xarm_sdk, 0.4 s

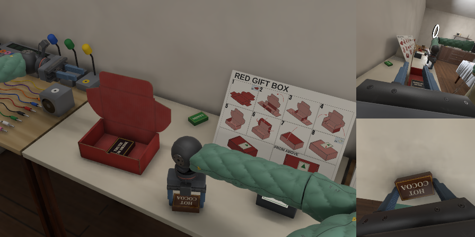R 624 -293 17, 0 0 -100, 1 -100 0, 84. L 957 127 249, -26 -96 -3, -97 26 0, 36. Base. Camera -173 -366 948, 79 10 -60, 12 -99 -1
right.set_servo_cartesian([623.7, -292.9, 17.0, -179.9, 0.0, 0.8])
right.set_gripper_position(650)
left.set_servo_cartesian([957.2, 127.4, 249.1, -179.3, -88.2, -105.8])
left.set_gripper_position(279)
base.move(0.0, 0.0, 0.0)

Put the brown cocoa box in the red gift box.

right.set_servo_cartesian([623.6, -293.1, 62.1, -179.9, 0.0, 0.8])
right.set_gripper_position(631)
left.set_servo_cartesian([957.1, 127.4, 249.3, -177.2, -88.2, -107.9])
